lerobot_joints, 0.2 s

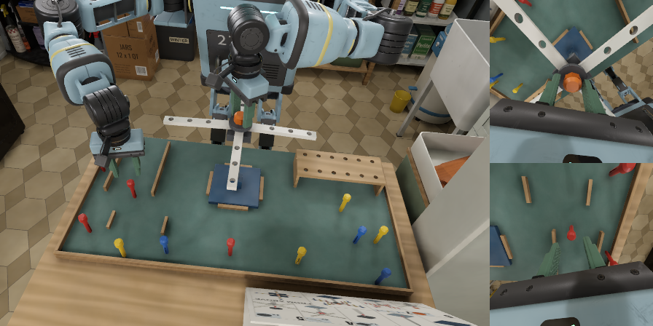R joints 111 43 -101 87 -87 82 29, 543 -268 967, 0 0 -100, 26 -97 0, 42. L joints 122 12 -87 86 -77 97 -158, 470 7 1124, 0 0 -100, -80 -60 0, 40. Torso joints 470. Base. Camera 1061 30 1630, -66 -1 -75, -8 99 7
{"right_j1.pos": 111.4, "right_j2.pos": 42.7, "right_j3.pos": -101.1, "right_j4.pos": 87.0, "right_j5.pos": -86.9, "right_j6.pos": 81.5, "right_j7.pos": 28.6, "right_grip.pos": 38, "left_j1.pos": 121.6, "left_j2.pos": 12.1, "left_j3.pos": -87.1, "left_j4.pos": 85.7, "left_j5.pos": -77.2, "left_j6.pos": 96.7, "left_j7.pos": -158.5, "left_grip.pos": 36, "t1.pos": 470.4, "forward.pos": 0.0, "left.pos": 0.0, "turn_left.pos": 0.0}

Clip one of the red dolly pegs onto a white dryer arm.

{"right_j1.pos": 111.4, "right_j2.pos": 42.7, "right_j3.pos": -101.1, "right_j4.pos": 87.0, "right_j5.pos": -86.9, "right_j6.pos": 81.5, "right_j7.pos": 28.6, "right_grip.pos": 38, "left_j1.pos": 122.6, "left_j2.pos": 12.3, "left_j3.pos": -88.1, "left_j4.pos": 85.8, "left_j5.pos": -76.3, "left_j6.pos": 95.9, "left_j7.pos": -136.0, "left_grip.pos": 36, "t1.pos": 470.4, "forward.pos": 0.0, "left.pos": -0.1, "turn_left.pos": 0.0}
